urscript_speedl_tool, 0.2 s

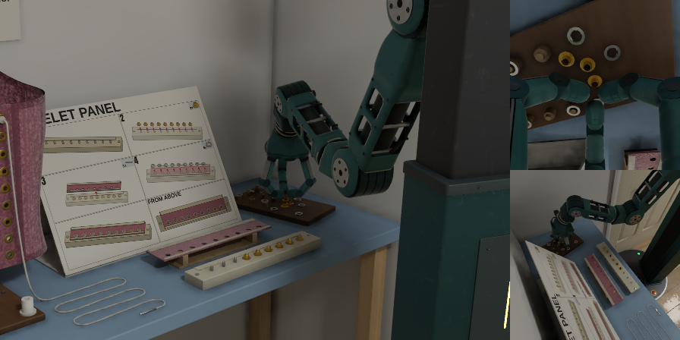R 80 607 1729, 0 100 0, 11 0 -99, 11, tips 0 -15 136, 11 7 136, -11 7 136. Base. Camera 1391, 1 30 95, 100 -3 0

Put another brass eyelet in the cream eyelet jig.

speedl(in_tool([-0.001, 0.000, 0.009, 0.00, 0.00, 0.00]), a=5)
rq_move(234)
set_thumb([0.000, -0.002, 0.008])
set_index([0.015, 0.007, 0.007])
set_middle([-0.010, 0.007, 0.007])
set_base([0.000, 0.000, 0.00])
